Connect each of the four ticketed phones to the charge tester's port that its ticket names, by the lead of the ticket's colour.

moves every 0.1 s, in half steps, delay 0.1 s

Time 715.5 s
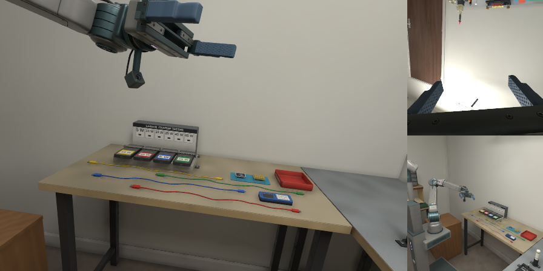C514 R504484331586506449549519585110e382464312

hold
B503500496
B509500485
B519499468
B528499452
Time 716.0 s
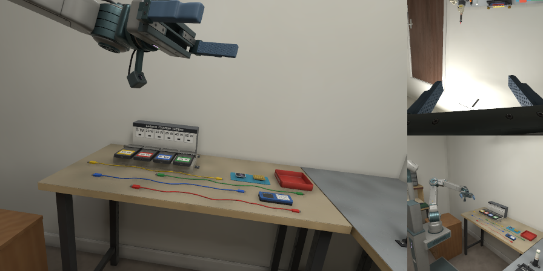C514 R506484331584506446553519583110e384464317

R502502502 B536498440
R502500500 B542497433
B546497426
B547497426
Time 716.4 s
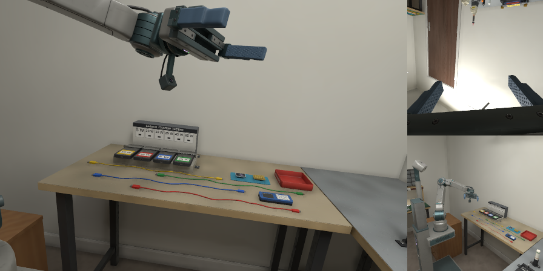C514 R517484332572506431567519571110e395464341

B545497427
B542497431
B537498440
B531498452
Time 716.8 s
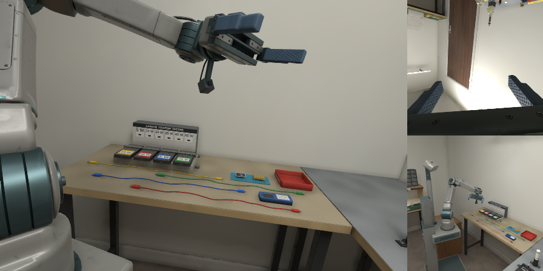C514 R529484330556506418580519556110e411464364

B522499465
B512499480
R498500498
R498500500
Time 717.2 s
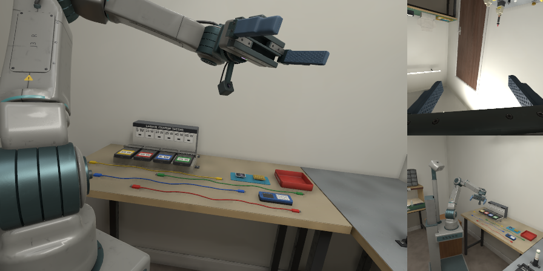C514 R533484329550506414584519551110e418464371

hold
hold
hold
hold
R485512517506498504496 B500500500
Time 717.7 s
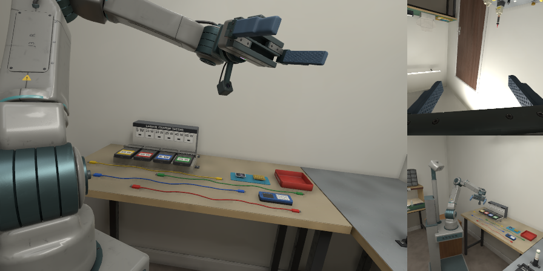C514 R533484329551506414584519551110e418464371

R466526536515496507488
R446540556521494511500
R436550568525494514491
R433554577527492516500
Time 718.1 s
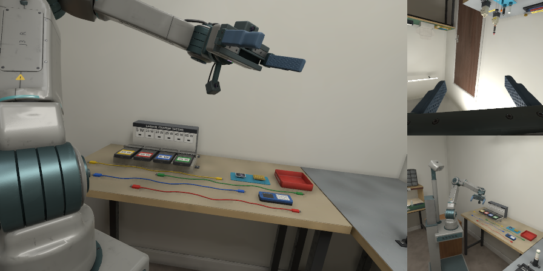C514 R525490338553518417581518556089e409464365

R429554577527492518492
R427554577527492518500
R429556577527494520492
R429556579527492520500
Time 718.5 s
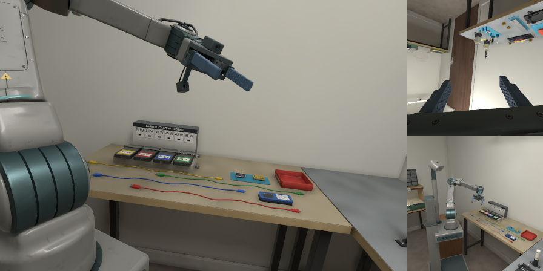C514 R510501354554540426575516564073e401463357

R429554579527492520492
R427554579528492522500
R427554579526492522492
R427554579526492522500
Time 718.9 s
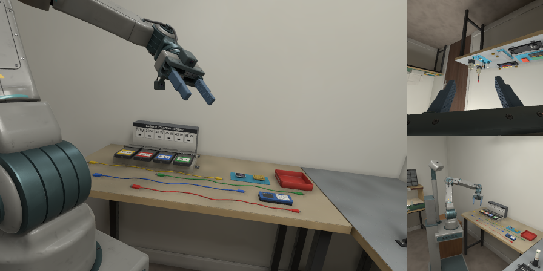C514 R495513370551561439569514571057e399462350

R425552579526492524492
R427552579524490524500
R427552579524490524492
R425552581524490524500
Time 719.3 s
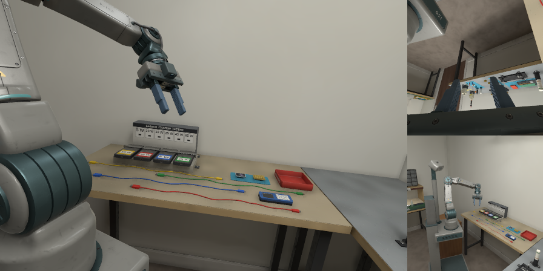C514 R480524386543578454561512578041e400460347

R425552581524490526492e516492501
R425552581522490527500e517494509
R425550581522490527492e519496513
R425548579520490527500e519498515
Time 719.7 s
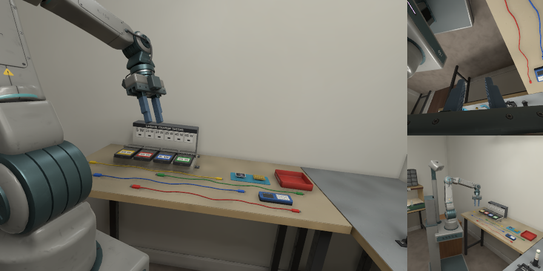C514 R463535403531590470553510584025e403459348

R425548579520490529500e515500521
R423548581520490529500e512504527
R423548581520488529500e510506531
R423548579520488529500e509510538
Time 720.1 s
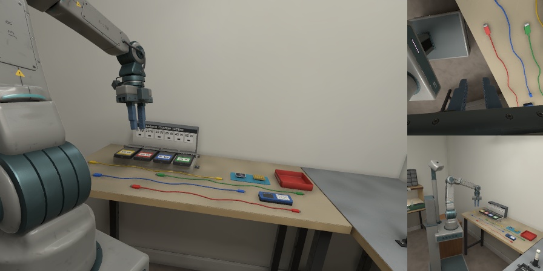C514 R447545420514598484545508589025e405460354

R425546579518488531500e507514542
R425546579516490531500e505520548
R423546579516490531500e505522550
R423546579516488531500e504524554
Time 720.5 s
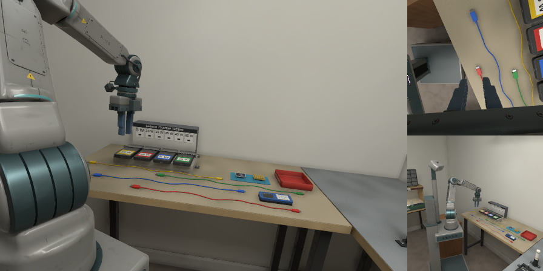C514 R431555436493600495535507593025e406464363

R423544579516488531500e506530558
R425546579514488531500e508534560
R425546577514488531500e508540564
R427548577512488531500e508544566
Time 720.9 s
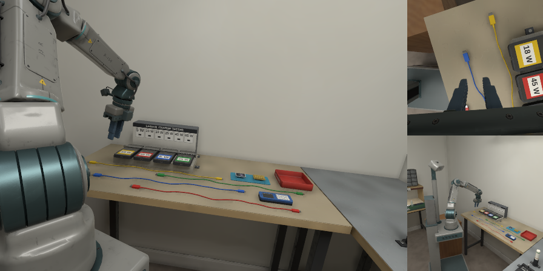C514 R414564452472596503526504597025e407471376

R429552573512488531500e511552567
R432560569510488531500e513558569
R440568562510490529500e513564569
R451568551508492524500
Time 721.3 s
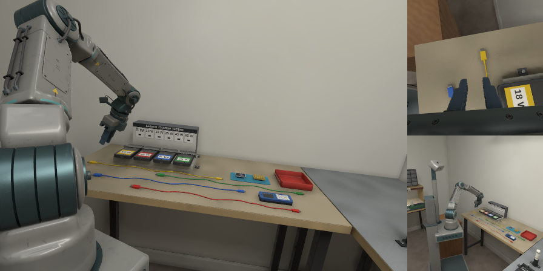C514 R399576466451587506516502599025e408483390

R463564541507494520500
R476550528505494514500
R487538519503496510500
R493520511
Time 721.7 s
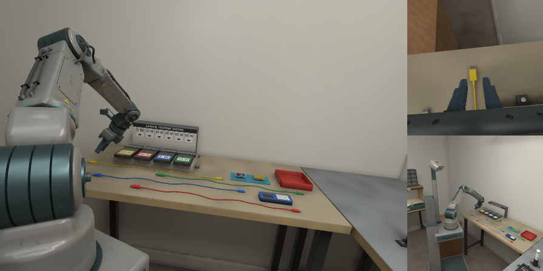C514 R391588473441580506510501599025e411493398

hold
hold
hold
hold
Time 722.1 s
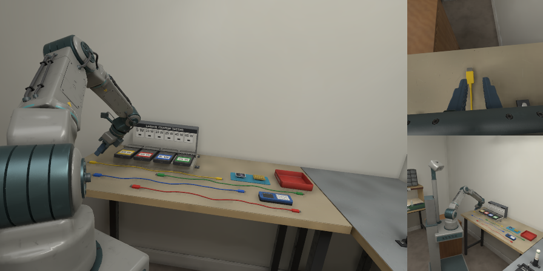C514 R390590474439579506510500599025e411494399

hold
R490514495502500500500
R479530489
R473538488
R477536490
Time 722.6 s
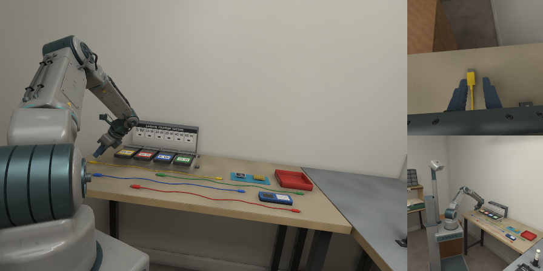C514 R388594473439579507510500599025e409495399

R483528493e486518505
R492522499
hold
R500504500
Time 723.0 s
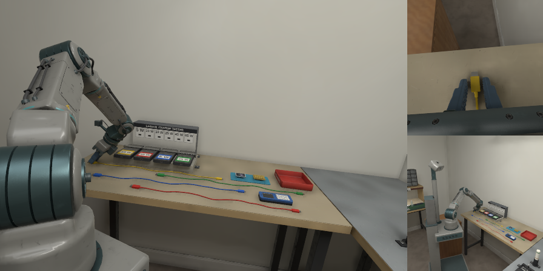C514 R385599472439579507510500599025e407498400

hold
R500500500500500500475
hold
hold
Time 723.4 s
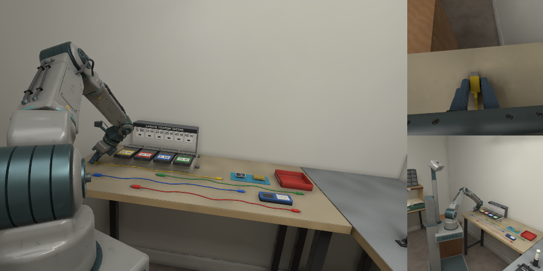C514 R385599472439579507510500599015e407498400

hold
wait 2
R506484504500508500500
R513466507500518500500
R521448511500528500500
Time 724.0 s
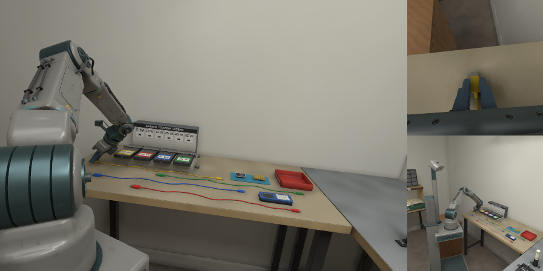C514 R386596473440579510516500599015e408495398

R525442514500534500500
R533446518500536500500e500458472
R542456521500536500500e500468476
R548468525500538500500
